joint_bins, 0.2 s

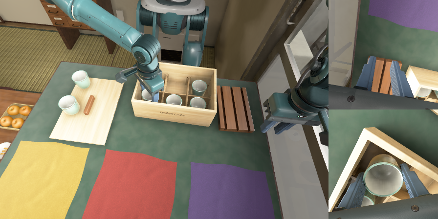R joints 77 16 -103 83 -102 73 -63, 458 -33 817, 0 -1 -100, -73 -69 1, 59. L joints 86 38 -96 58 -88 81 -161, 593 324 923, 0 0 -100, 0 -100 0, 26. Torso joints 418. Base. Camera 828 56 1342, -52 -5 -85, -12 99 2

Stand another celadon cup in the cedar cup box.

125 126 126 124 126 125 127 113 128 128 128 128 128 128 128 60 128 128 128 128
